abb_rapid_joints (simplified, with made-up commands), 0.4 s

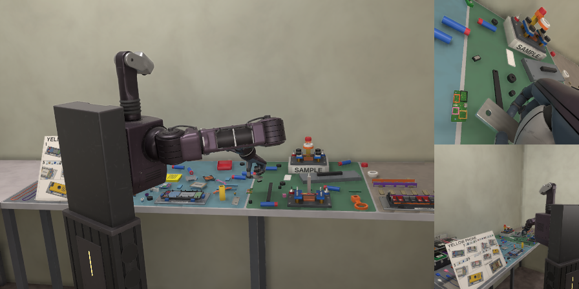R joints 96 42 -111 111 51 -67 88, 524 -130 77, -5 0 -100, 99 -12 -5, 11, tips 14 23 91, 14 56 91, 5 38 53, -8 34 48, -18 34 44. Torso joints 615. Base. Camera -807 -1115 669, 72 64 -26, 65 -76 -5
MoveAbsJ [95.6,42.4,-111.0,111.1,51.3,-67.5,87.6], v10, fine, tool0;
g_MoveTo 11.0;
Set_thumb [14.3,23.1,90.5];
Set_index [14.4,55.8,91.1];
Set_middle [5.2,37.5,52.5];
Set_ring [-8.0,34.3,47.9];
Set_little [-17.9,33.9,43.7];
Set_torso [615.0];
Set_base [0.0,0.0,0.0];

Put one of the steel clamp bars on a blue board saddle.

MoveAbsJ [101.4,45.3,-118.6,102.3,58.9,-73.4,103.1], v300, fine, tool0;
g_MoveTo 0.0;
Set_thumb [15.0,32.8,86.5];
Set_index [16.5,46.3,87.2];
Set_middle [5.2,37.0,53.2];
Set_ring [-8.1,34.0,48.2];
Set_little [-17.4,33.4,44.2];
Set_torso [613.9];
Set_base [-0.1,0.1,0.0];
